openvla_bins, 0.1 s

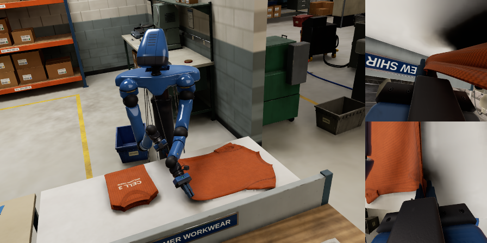R -98 247 2099, 54 84 2, -84 54 -8, 7. L 47 418 1726, 50 78 -37, 79 -25 56, 7. Base. Camera 2022, -8 -89 -45

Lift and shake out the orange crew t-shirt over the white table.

125 132 129 128 128 128 0 125 132 129 128 135 131 0 128 128 128
